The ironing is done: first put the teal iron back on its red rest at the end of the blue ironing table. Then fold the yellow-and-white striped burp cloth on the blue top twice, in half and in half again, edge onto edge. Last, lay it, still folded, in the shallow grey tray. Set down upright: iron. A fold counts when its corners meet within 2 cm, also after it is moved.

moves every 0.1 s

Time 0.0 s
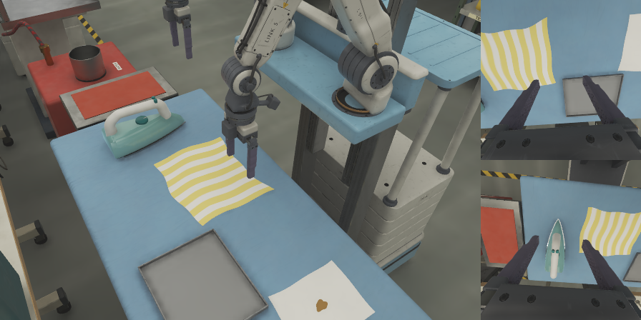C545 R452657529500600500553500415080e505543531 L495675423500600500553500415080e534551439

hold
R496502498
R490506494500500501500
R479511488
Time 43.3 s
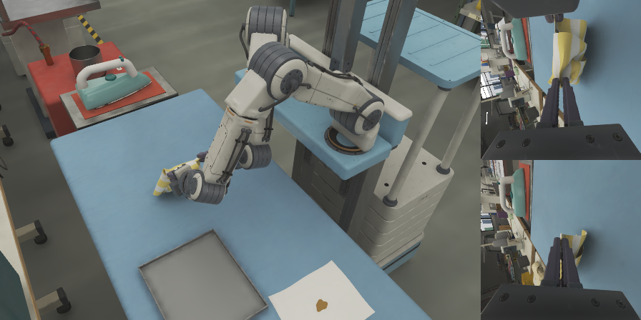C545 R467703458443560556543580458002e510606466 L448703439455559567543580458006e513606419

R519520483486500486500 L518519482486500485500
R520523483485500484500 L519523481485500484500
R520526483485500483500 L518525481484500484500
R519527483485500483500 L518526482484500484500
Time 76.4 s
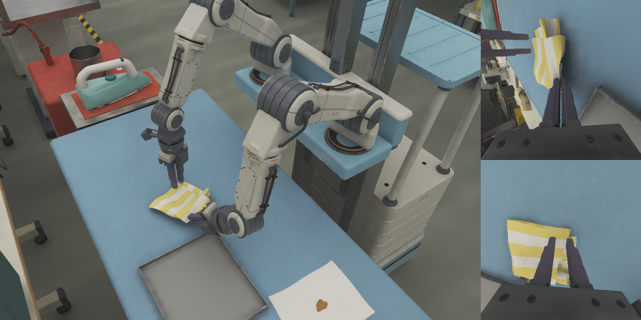C545 R449721450500600499555501583020e480600486 L461724420443564551556576467002e517614405

R503495501500521500511
R503499501500523500500
R503499500499523500511
R503500500499523501500
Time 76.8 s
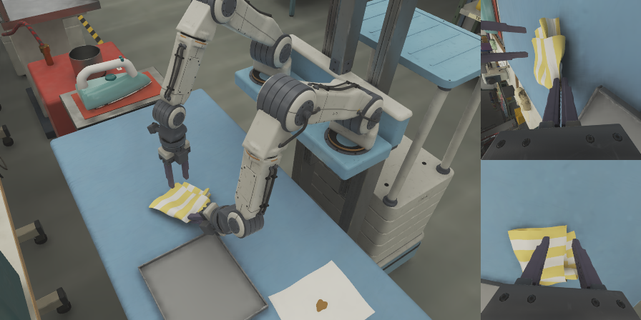C545 R450720451499600499575501566042e481599486 L462724420443564551556576467002e517614405

R502499501500523501510
R503500501500523501500
R503500501500523500510
R503500501499522500500
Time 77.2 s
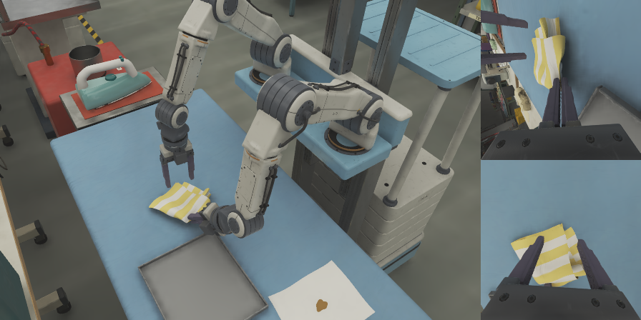C545 R451720451498600499590502543062e481599486 L462724420443564551556576467002e517614405

R502501501500521500504
R502506501500516500500
R501512500500511500500
R501518500500506500500
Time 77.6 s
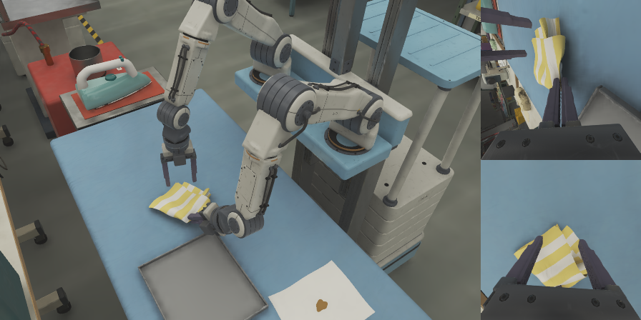C545 R452722451498600500597502523066e481599485 L462724420443564551556576467002e517614405

R500519500
R500514500
hold
hold
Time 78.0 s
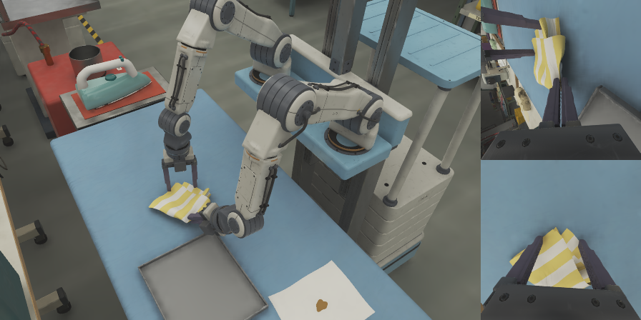C545 R452727451498600500598502521066e479603483 L461724420443564551556576467002e517614405

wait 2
R500501501
R501502502499500501500
R501502501
R500502500500500501493
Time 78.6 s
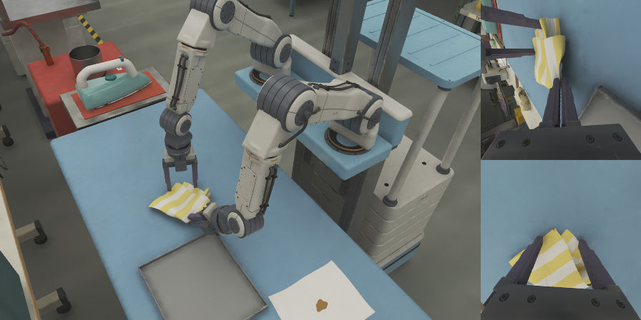C545 R452727451497600499598503521066e480602483 L462724420443564551556576467002e517614405

R499502499
R498502499500500500490
R496502499500500500490
R495502499500500500490
